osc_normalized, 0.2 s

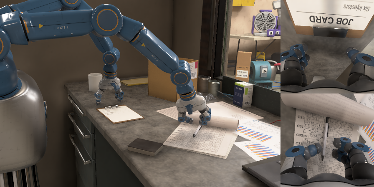R 708 -229 58, 44 12 -89, 71 -65 26, 22, tips 0 -23 108, 15 21 110, -15 21 110. L 516 240 39, -1 21 -98, -98 -17 -3, 87, tips 0 55 117, 15 -53 118, -15 -56 118. Camera 65 -1131 464, 40 88 -27, 91 -41 1

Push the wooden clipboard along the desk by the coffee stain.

[0.000, 0.000, 0.000, 0.000, 0.000, 0.000, 0.62, 0.000, 0.000, 0.000, 0.000, 0.000, 0.000, 0.000, 0.000, 0.000, 0.002, -0.001, -0.048, 0.000, 0.000, 0.000, -0.55, 0.000, 0.002, 0.003, 0.000, 0.002, -0.003, 0.000, 0.006, 0.000]
